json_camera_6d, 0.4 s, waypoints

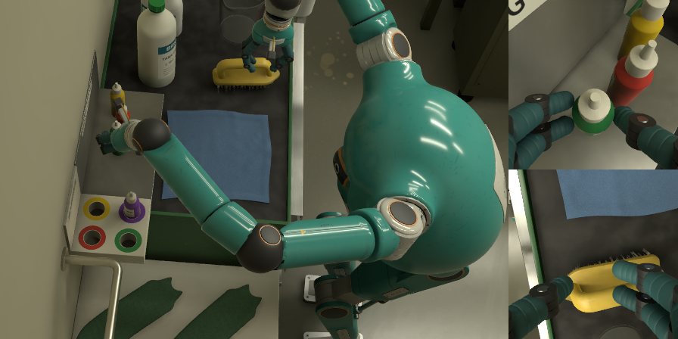R 21 -239 1871, -18 52 84, -98 -13 -13, 32, tips 0 -25 145, 12 24 147, -12 24 147. L -295 -75 1785, -42 -5 91, 83 -42 36, 30, tips 0 24 145, 12 -23 146, -12 -23 147. Base. Camera 1563, 10 -53 -84
{"right": {"position": [0.021, -0.239, 1.871], "rotation": [-0.041, 0.844, -0.534, -0.983, -0.131, -0.131], "gripper": 0.032, "thumb": [0.000, -0.025, 0.145], "index": [0.012, 0.024, 0.147], "middle": [-0.012, 0.024, 0.147]}, "left": {"position": [-0.295, -0.075, 1.785], "rotation": [-0.360, -0.908, -0.215, 0.834, -0.416, 0.363], "gripper": 0.030, "thumb": [0.000, 0.024, 0.145], "index": [0.012, -0.023, 0.146], "middle": [-0.012, -0.023, 0.147]}, "base": [0.000, 0.000, 0.000]}

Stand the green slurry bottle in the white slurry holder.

{"right": {"position": [0.021, -0.239, 1.871], "rotation": [-0.041, 0.844, -0.534, -0.983, -0.131, -0.131], "gripper": 0.032, "thumb": [0.000, -0.025, 0.145], "index": [0.012, 0.024, 0.146], "middle": [-0.012, 0.024, 0.146]}, "left": {"position": [-0.295, -0.075, 1.785], "rotation": [-0.360, -0.908, -0.215, 0.834, -0.416, 0.363], "gripper": 0.010, "thumb": [0.000, 0.013, 0.143], "index": [0.012, -0.015, 0.145], "middle": [-0.012, -0.014, 0.145]}, "base": [0.000, 0.000, 0.000]}
